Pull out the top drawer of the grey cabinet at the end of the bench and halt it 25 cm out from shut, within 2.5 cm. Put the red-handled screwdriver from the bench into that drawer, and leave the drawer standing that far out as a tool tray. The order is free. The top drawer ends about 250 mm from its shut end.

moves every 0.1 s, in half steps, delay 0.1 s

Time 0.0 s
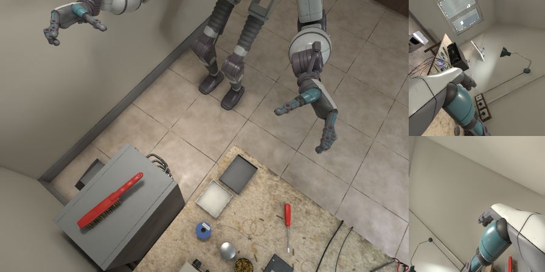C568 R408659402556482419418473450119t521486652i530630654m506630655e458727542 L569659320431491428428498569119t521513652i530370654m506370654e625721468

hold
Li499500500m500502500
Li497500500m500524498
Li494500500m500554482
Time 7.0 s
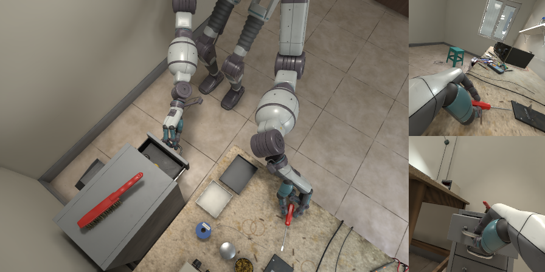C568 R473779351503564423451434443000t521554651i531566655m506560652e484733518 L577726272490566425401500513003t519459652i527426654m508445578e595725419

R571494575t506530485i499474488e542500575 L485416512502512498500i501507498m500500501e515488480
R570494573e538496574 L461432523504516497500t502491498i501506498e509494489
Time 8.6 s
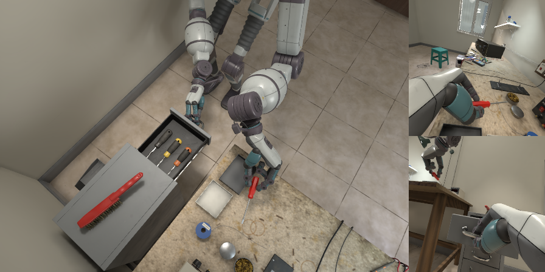C568 R497779380503563422451433444000t521554651i533565655m506559651e497731546 L545709292473570434408502539005t524460653i524425654m509444578e594726421

Rt506531485i496473487e455502494 Li501512496
Re446502491
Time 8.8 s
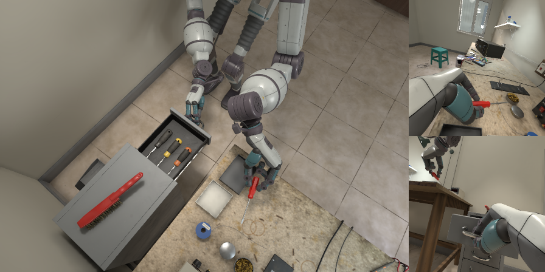C568 R497779380503563422451433444000t521554651i533565655m506559651e493731546 L545709292473570434408502539005t524460653i524425654m509444578e594726421

R510492497e442500490 Lt501489497
Re440498486 Li502511497
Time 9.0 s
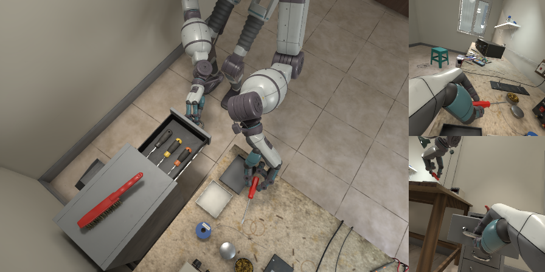C568 R498779380503563422451433444000t520554651i530565655m505559651e487731545 L545709292473570434408502539005t524460653i524425654m509444578e594726421

Rt505525488i499478490m501495497e439496482 L498498502
R506492497t502510496i500492497m500498499 L487500510500502500500t501490497i502510497
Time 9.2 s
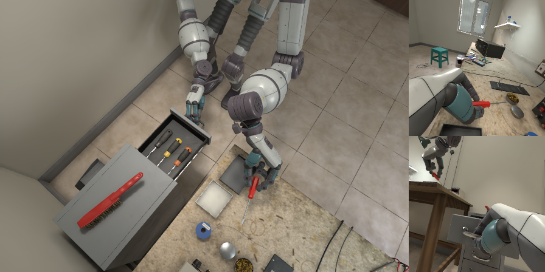C568 R498779380503563422451433444000t520554651i529565655m505559651e480731544 L545709292473570434408502539005t524460653i524425654m509444578e594726421

R506492499t500499500i499500500m500501500 L470500520502506500500i501510497
Ri499501500 L444500536502510498500e485506510
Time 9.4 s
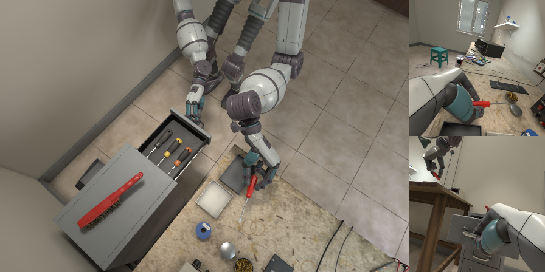C568 R498778380504563422451433444000t520553651i530565655m505559651e475731542 L543709294473571435408501540005t524460653i524425654m509444578e593726421

R506492501 L422500549502514498500t501491498e481508511
Rt500500499i500500499m500502500 L411504556504518497500e478508515
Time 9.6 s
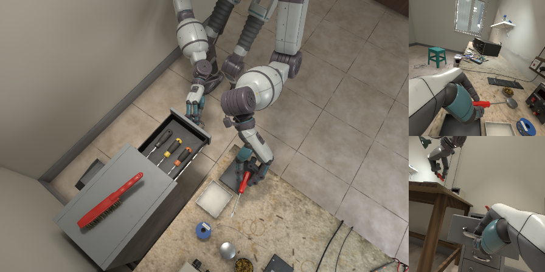C568 R498778380504563423452433443000t520551652i529567656m505560652e475731542 L536709298471571436410502544005t524460653i524425654m509444578e592726422

R502494502t500499499i500502499m500503500 L411508560504518499500i501509497e476508519
R503492504t500493500i500507499m500509501 L416516564504518499500e481510525
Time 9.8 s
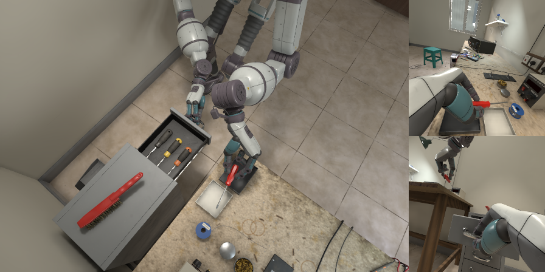C568 R498778380504563423452433443000t520550652i530568655m505561652e476731543 L526709304467572439413502550005t524461653i524425654m509444578e589727424

R501492508t501488501i500513499m500511501 L422528567504518497500e488510532
R499490510t502482501i500516498m500516502 L428538568504518497500e495510539
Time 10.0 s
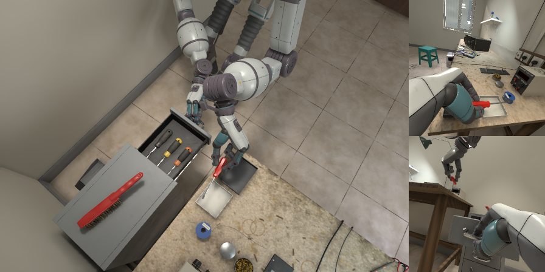C568 R498777381504563423452433443000t520547651i530570655m505564652e476731543 L519711309465573442416502554005t524461653i524425654m509444578e587728427

R498488514t501485501i500512500m500515502 L433546570506518499500e502510544
R498482529t501492501i500505501m500513502 L443556572506520499500e513508549
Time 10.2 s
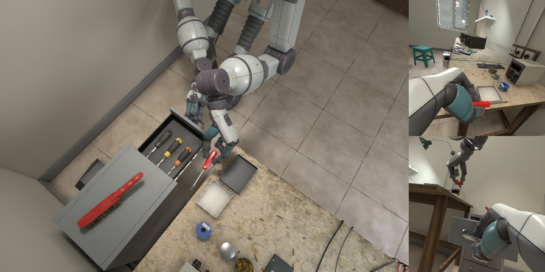C568 R498776382504563423452433443022t521535652i530582653m506574653e476730544 L510716319461575446420502560005t524461653i524425654m509444578e586729431

R493474541t500499501m500510502 L451562571504520499500t500490497i501510497e521506552
R489476556500506500500m500504501 L459570572504518499500t501487496i502512496e527504553
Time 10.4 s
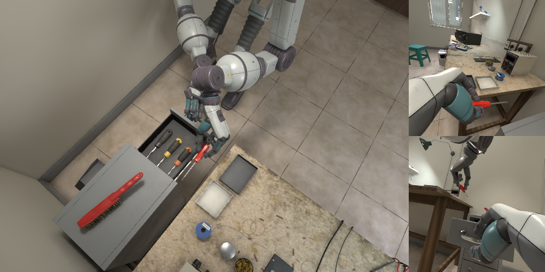C568 R498774386504563423452433443033t521530653i530585654m505583654e476730547 L504722327458576450425501566005t524461653i524425654m509444578e587730436

R485482567500512500500t500502500i500499500m501500500 L463574572504518499500t501488497e531502550
R481492571498520500500m500499500 L467574571504518499500t501491498i501509498e532500546
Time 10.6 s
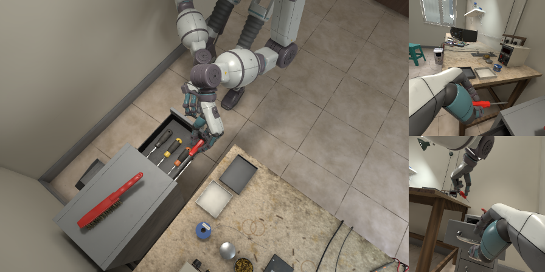C568 R496771392502564423450434444033t521531653i530584655m505585655e475728553 L499730334455577454429501571005t524460653i524425654m509444578e590731441

R475500570498524500500m500499500 L467576569504518499500t501490497i502510497e530498542
R476504562498524500500m500499500 L464580561504518499500t501491498i501509498e526498531
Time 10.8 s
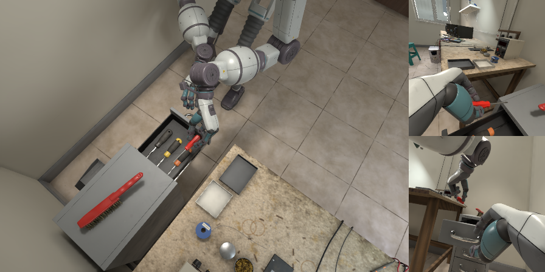C568 R495771398498563423447433447032t521532653i530584655m506585655e477727560 L496736340453577457433501574005t524460653i524425654m509444578e593731447

R479506553500522502500 L461582554504516497500t501492498i501509497e525496507
R485504538500518502500 L455584524504510499500t501490498i501510497e509496477
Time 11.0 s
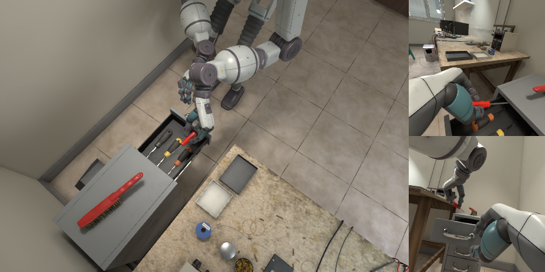C568 R492771405491563423443433452032t521532653i530584655m506584655e479725566 L492745347451578461438500578005t524460653i524425654m509444578e596731450

R491502523500512500500 L448582491t501489497i502512496e481500464
R495502511 L442572457t501487496i502513496e452504456
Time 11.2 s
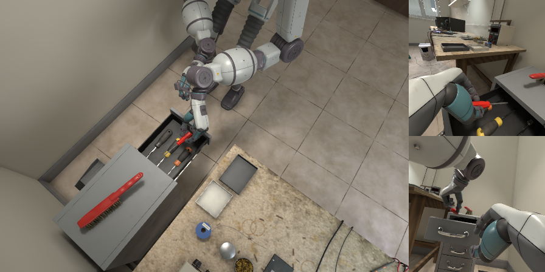C568 R489771410485563424440433457031t521532653i530584655m506584655e482724569 L486756351450579464441499581005t524461653i524425654m509444578e597730449

L437556436500500500500t501486496e435504450
L433536422t502484495i503516495e436498426
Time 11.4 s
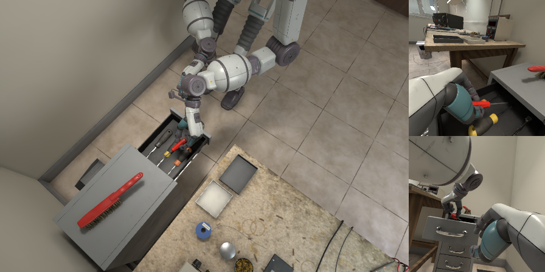C568 R489771411484563424439433457031t521532653i530584655m506584655e483724570 L479763345450579464441499581005t524460653i524425654m509444578e592731444

L437524422t502484495e445488406
L450524430e453488424
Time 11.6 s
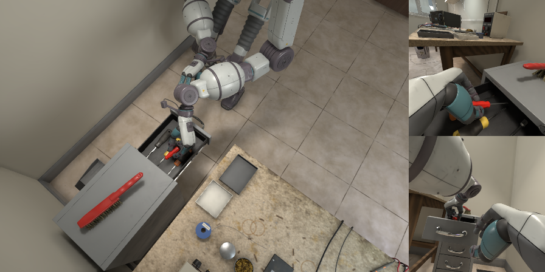C568 R489771411484563424439433457031t521532653i530584655m506584655e483724570 L472767337450579464441500581004t524460653i524425654m509444578e585731437

L461532449e458492455
L474536469t501486496i501515495
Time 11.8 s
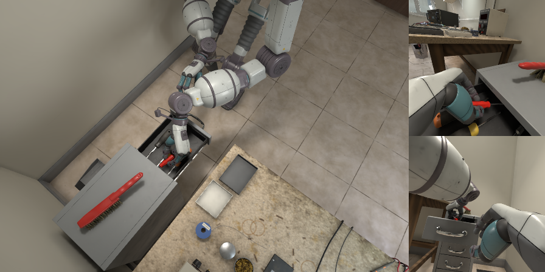C568 R489771411484563424439433457031t521532653i530584655m506584655e483724570 L467771330450579464441499581004t524460653i525425655m509444578e580729428

L483530480
L490526487i502514495
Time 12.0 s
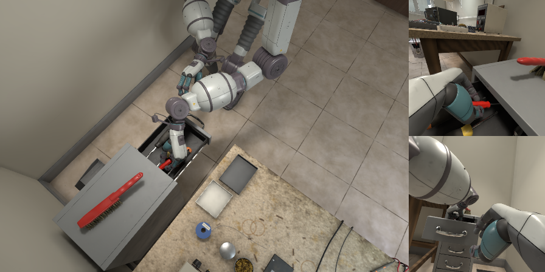C568 R489771411484563424439433457031t521532653i530584655m506584655e483724570 L464774328450579464441499581004t524460653i524425654m509444578e576729426

L495518491t501489497i501511496
L497510496t501496499i501504499
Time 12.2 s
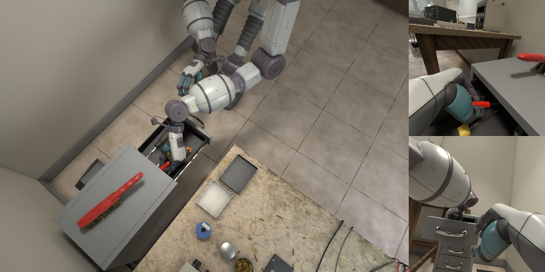C568 R489771411484563424439433457031t521532653i530584655m506584655e483724570 L463777326450579464441499581004t523460653i524425654m509444578e574729425

L500504498t500501500i500499500
L500502500
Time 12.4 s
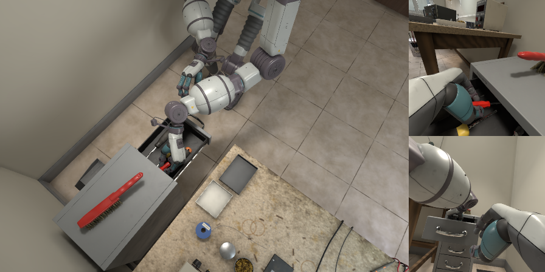C568 R489771411484563424439433457031t521532653i530584655m506584655e483724570 L463778326450579464441499581005t523460653i524425654m509444578e574729425

Lt500501500i500499500
Lt500501500i500499500m500500501
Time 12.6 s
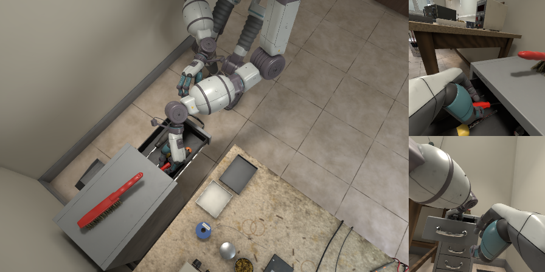C568 R489771411484563424439433457031t521532653i530584655m506584655e483724570 L463778326450579464441499581006t524461653i524424654m509444578e573729425

Lt499503500i499496500m500500502
Li499496500m500501509
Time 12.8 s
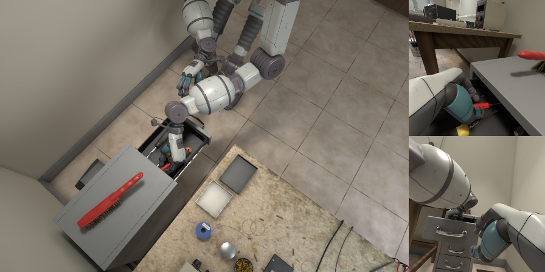C568 R489771411484563424439433457031t521532653i530584655m506584655e483724570 L463778326450579464441499581007t523461653i524424655m509444578e573729425

L500498500t498503500m500501506
L502490502i500498500m500501509
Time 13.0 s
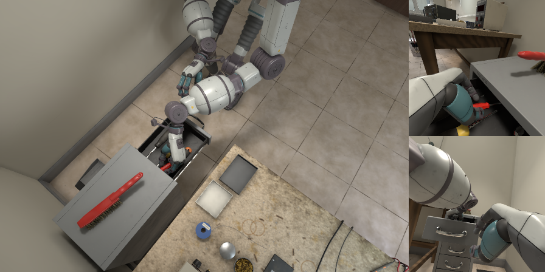C568 R489771411484563424439433457031t521532653i530584655m506584655e483724570 L463778326450579464441499581010t523464653i523420655m509445583e573729425

L505480505m500500507
L509460509m500500507e516500500
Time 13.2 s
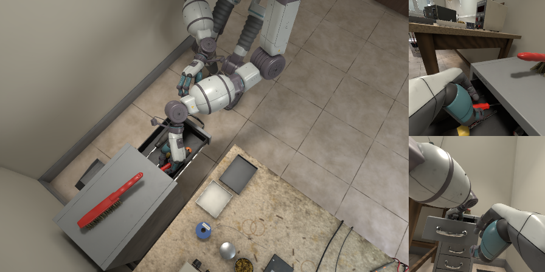C568 R489771411484563424439433457031t521532653i530584655m506584655e483724570 L463777326450579464441499581011t522465653i523419655m509446588e574729425

L512440515t500502500i500498500m500500503e522498499
L516426516t500504500i499496500m500500502e524498501
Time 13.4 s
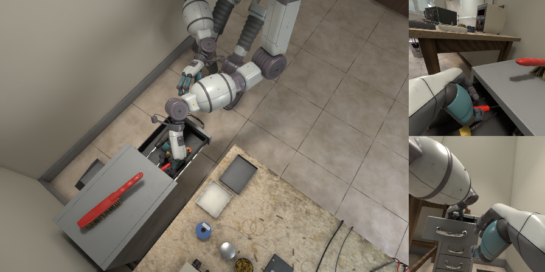C568 R489771411484563424439433457031t521532653i530584655m506584655e483724570 L464773327450579464441499581012t522465653i523419655m509446591e575729426

L519420518t500502500i500498500e523500503
L521416517t500504500i499496500e520500499
